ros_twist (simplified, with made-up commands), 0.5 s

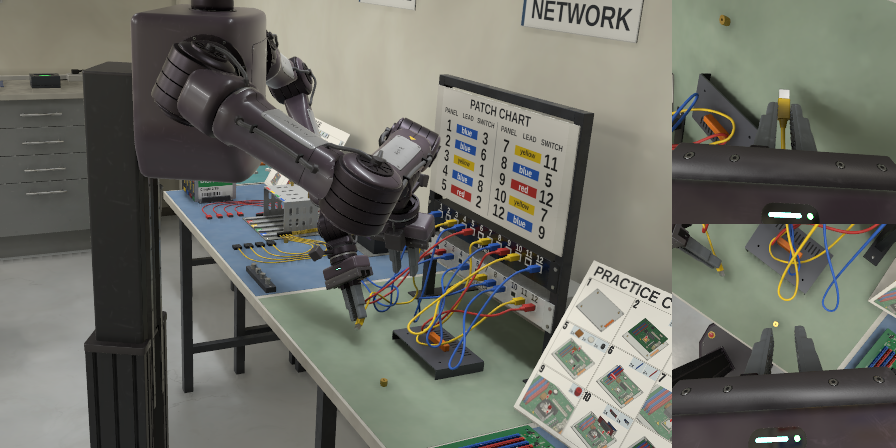R 411 36 264, 14 34 -93, 93 -38 0, 23. L 327 251 63, 31 -50 -81, -65 51 -56, 13. Base. Camera 336 -1365 805, -4 95 -31, 100 6 4

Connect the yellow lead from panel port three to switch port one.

right_twist: {linear: {x: 0.000, y: 0.000, z: 0.000}, angular: {x: 0.00, y: 0.00, z: 0.00}}
right_gripper: {position: 0.023}
left_twist: {linear: {x: -0.022, y: 0.030, z: 0.069}, angular: {x: -0.04, y: 0.25, z: 0.52}}
left_gripper: {position: 0.000}
cmd_vel: {linear: {x: 0.000, y: 0.000}, angular: {z: 0.000}}
